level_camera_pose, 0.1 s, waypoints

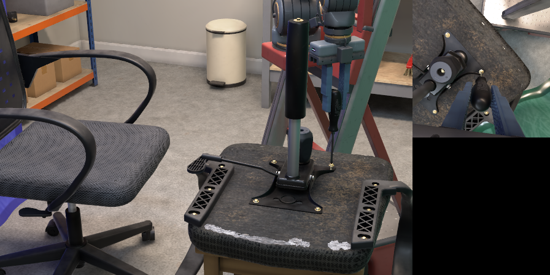R 308 634 1602, 1 100 -1, 93 0 38, 33. Camera 1443, -1 41 91, 100 2 0
R577659651501600499593500538033

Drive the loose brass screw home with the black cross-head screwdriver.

R577659651500600498599500487023
